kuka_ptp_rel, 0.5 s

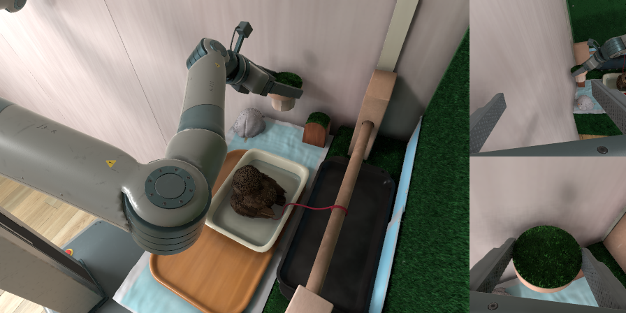R joints 43 66 -53 115 25 -65 -114, 691 -460 1043, 77 -18 -61, -22 -97 0, 95. L joints 62 39 -22 144 -107 77 25, 502 72 1371, 54 -78 -32, -84 -53 -13, 128. Torso joints 822. Camera 167 -841 1528, 41 50 -77, 68 -73 -11

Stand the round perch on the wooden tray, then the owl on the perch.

R: PTP_REL {A1 -0.20, A2 -0.07, A3 0.02, A4 -0.07, A5 -0.19, A6 0.10, A7 0.07}
R: GRIP(87.0)
L: PTP_REL {A1 -0.28, A2 0.00, A3 0.13, A4 0.11, A5 -0.06, A6 0.01, A7 -0.11}
SET_torso({t1 48.3})
